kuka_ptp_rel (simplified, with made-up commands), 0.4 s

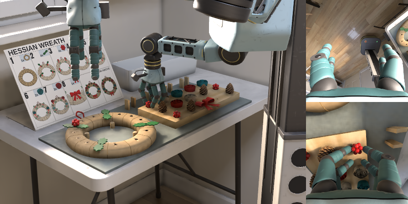R joints -20 7 33 104 17 -90 25, 261 -443 52, 0 0 -100, 58 -82 0, 24, tips 19 -20 131, 19 20 131, -19 17 130, -19 -17 130. L joints 120 69 -106 110 104 -98 131, 427 306 442, 0 0 -100, 0 -100 0, 112, tips 19 66 131, 19 -66 131, -19 -66 131, -19 66 131. Torso joints 810. Base. Camera 341 1297 754, -4 -93 -37, -100 5 -1

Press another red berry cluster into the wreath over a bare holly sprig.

R: GRIP(4.5)
R: SET_thumb({thumb_x 0.0, thumb_y 22.5, thumb_z -9.7})
R: SET_index({index_x 0.0, index_y -33.1, index_z -16.1})
R: SET_middle({middle_x 0.0, middle_y -28.2, middle_z -16.0})
R: SET_ring({ring_x 0.0, ring_y 29.3, ring_z -17.1})
